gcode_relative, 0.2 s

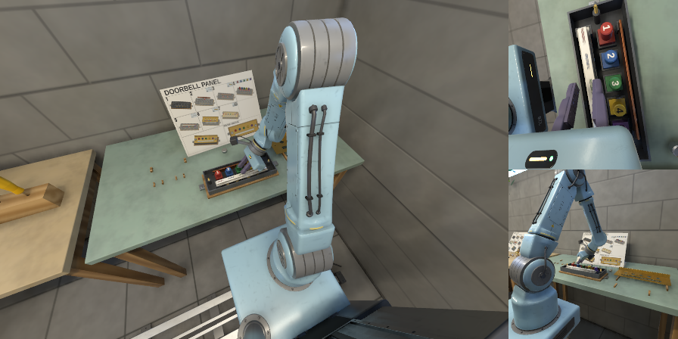R 420 45 92, 0 65 -76, 100 0 0, 22. Base. Camera 9 156 615, 57 -23 -79, -38 -93 0

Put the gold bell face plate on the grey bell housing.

M100 (base) 0.0 8.0 0.0
